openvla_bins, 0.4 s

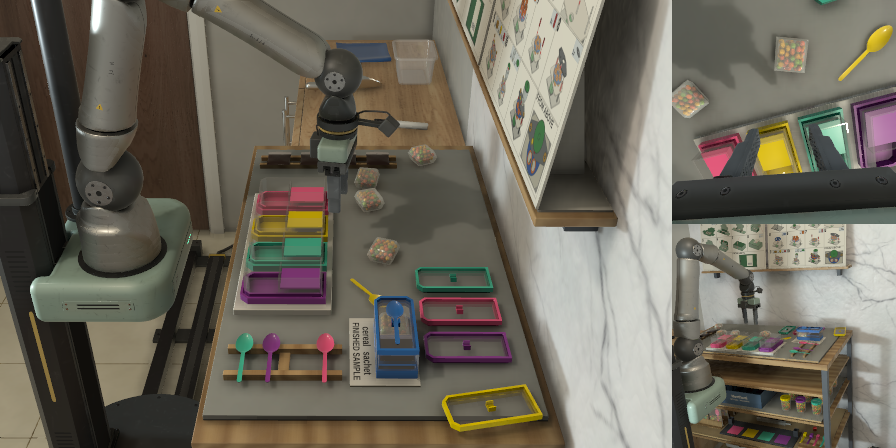R 3 -48 1360, 0 85 53, -19 52 -83, 55. Base. Camera 799, 0 -85 -53

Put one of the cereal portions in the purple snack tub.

184 154 117 129 153 144 126 128 128 128
